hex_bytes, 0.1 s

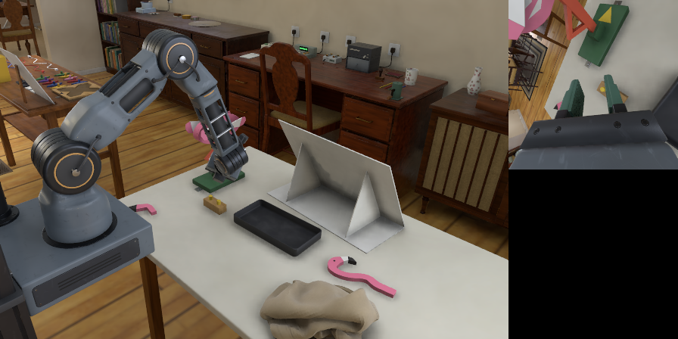R -102 638 1176, -24 61 75, 91 42 -6, 35. Base. Camera 1556, 0 47 88, 100 -1 0

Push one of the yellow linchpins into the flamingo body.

7AD8137F87C97997339FB800800800
